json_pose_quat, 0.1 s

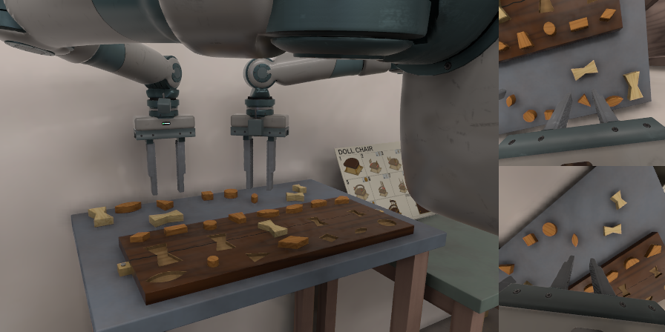R 639 3 61, -2 0 -100, -69 -73 1, 38. L 703 209 61, 0 0 -100, 7 100 0, 49. Base. Camera -144 419 318, 87 -43 -23, -44 -90 0
{"right": {"position": [0.639, 0.003, 0.061], "rotation": [0.003, 0.930, -0.368, -0.007], "gripper": 0.038}, "left": {"position": [0.703, 0.209, 0.061], "rotation": [0.002, -0.036, -0.999, 0.002], "gripper": 0.049}, "base": [0.000, 0.000, 0.000]}

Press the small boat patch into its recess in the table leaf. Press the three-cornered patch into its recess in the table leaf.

{"right": {"position": [0.683, -0.009, 0.051], "rotation": [0.002, 0.947, -0.322, -0.002]}, "left": {"position": [0.731, 0.204, 0.051], "rotation": [0.001, 0.109, -0.994, 0.002]}}
